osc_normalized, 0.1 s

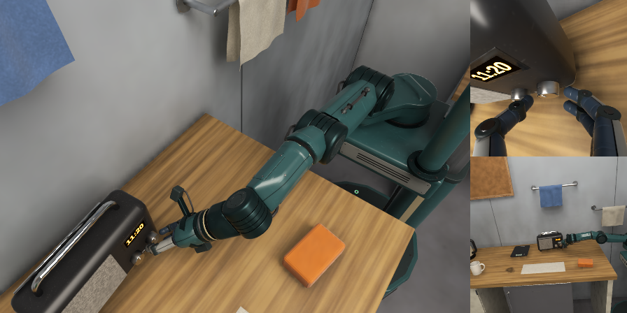R 314 681 58, 66 43 -61, 10 -86 -50, 35, tips 0 -25 122, 10 24 123, -10 24 123. Camera 9 811 714, 38 -48 -79, -80 -60 -1

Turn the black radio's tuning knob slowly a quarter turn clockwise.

[0.008, 0.002, -0.002, 0.000, 0.000, 0.000, 0.33, 0.000, 0.000, 0.000, 0.000, 0.000, 0.000, 0.000, 0.000, 0.000]
